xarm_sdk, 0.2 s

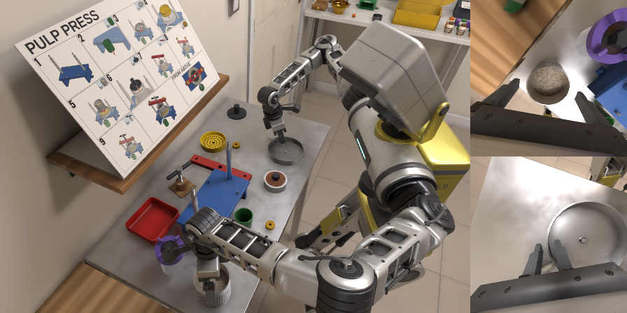R 249 -360 21, -31 -3 -95, -11 99 0, 24. L 499 230 107, 0 0 -100, 5 -100 0, 110. Base. Camera 439 612 894, -1 -71 -71, -100 2 -1
right.set_servo_cartesian([248.8, -360.2, 20.9, 179.9, -18.3, -173.6])
right.set_gripper_position(186)
left.set_servo_cartesian([498.9, 230.3, 107.0, 180.0, 0.1, 2.9])
left.set_gripper_position(850)
base.move(0.0, 0.0, 0.0)

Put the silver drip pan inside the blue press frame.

right.set_servo_cartesian([248.8, -360.1, 21.1, 179.9, -18.3, -173.6])
right.set_gripper_position(1)
left.set_servo_cartesian([499.0, 230.3, 106.9, 180.0, 0.1, 2.9])
base.move(-0.2, 0.0, 0.0)
